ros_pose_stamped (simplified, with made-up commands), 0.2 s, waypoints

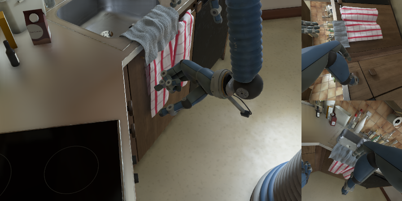R 717 102 1036, 0 0 -100, 100 0 0, 154, tips 26 -17 196, 37 167 199, 7 168 200, -22 168 194. L 648 376 842, 58 62 -53, -74 68 0, 59, tips 26 -16 198, 26 -133 200, 11 -70 119, -18 -64 106. Camera 184 953 1637, 45 -50 -74, -76 -64 -3
right_pose: {position: {x: 0.7166, y: 0.1017, z: 1.0358}, orientation: {x: -0.707, y: -0.707, z: 0.002, w: 0.000}}
right_gripper: {position: 0.1536}
right_thumb: {thumb_x: 0.0263, thumb_y: -0.0173, thumb_z: 0.1964}
right_index: {index_x: 0.0371, index_y: 0.1670, index_z: 0.1985}
right_middle: {middle_x: 0.0070, middle_y: 0.1678, middle_z: 0.1996}
right_ring: {ring_x: -0.0221, ring_y: 0.1684, ring_z: 0.1937}
left_pose: {position: {x: 0.6483, y: 0.3757, z: 0.8422}, orientation: {x: -0.351, y: 0.800, z: 0.194, w: 0.445}}
left_gripper: {position: 0.0589}
left_thumb: {thumb_x: 0.0262, thumb_y: -0.0165, thumb_z: 0.1982}
left_index: {index_x: 0.0261, index_y: -0.1330, index_z: 0.1997}
left_middle: {middle_x: 0.0110, middle_y: -0.0696, middle_z: 0.1194}
left_ring: {ring_x: -0.0183, ring_y: -0.0643, ring_z: 0.1061}

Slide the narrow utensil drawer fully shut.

finished: true
